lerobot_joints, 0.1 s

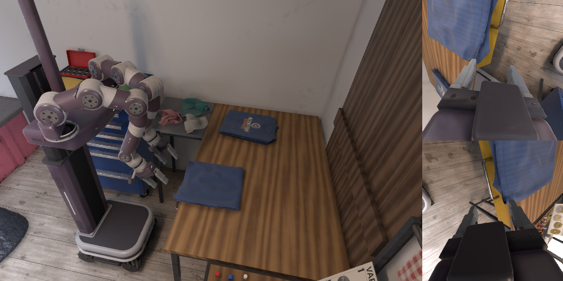R joints -23 72 24 108 12 -60 -75, 406 -89 856, 60 5 -80, 80 -4 60, 72. L joints -24 83 2 121 13 -63 -74, 404 86 857, 60 -5 -80, -80 -5 -60, 72. Torso joints 874. Base. Camera 793 -916 1865, -13 76 -64, 98 19 3
{"right_j1.pos": -22.9, "right_j2.pos": 71.5, "right_j3.pos": 24.5, "right_j4.pos": 107.8, "right_j5.pos": 12.5, "right_j6.pos": -60.4, "right_j7.pos": -75.3, "right_grip.pos": 76, "left_j1.pos": -23.7, "left_j2.pos": 83.3, "left_j3.pos": 2.2, "left_j4.pos": 121.2, "left_j5.pos": 12.7, "left_j6.pos": -62.7, "left_j7.pos": -74.1, "left_grip.pos": 76, "t1.pos": 873.8, "forward.pos": 0.0, "left.pos": 0.0, "turn_left.pos": 0.0}

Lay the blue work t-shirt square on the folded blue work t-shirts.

{"right_j1.pos": -22.3, "right_j2.pos": 75.9, "right_j3.pos": 26.6, "right_j4.pos": 104.6, "right_j5.pos": 13.0, "right_j6.pos": -69.1, "right_j7.pos": -79.5, "right_grip.pos": 77, "left_j1.pos": -22.5, "left_j2.pos": 87.9, "left_j3.pos": 4.1, "left_j4.pos": 118.4, "left_j5.pos": 12.9, "left_j6.pos": -72.1, "left_j7.pos": -78.2, "left_grip.pos": 78, "t1.pos": 873.7, "forward.pos": 0.0, "left.pos": -0.1, "turn_left.pos": 0.0}
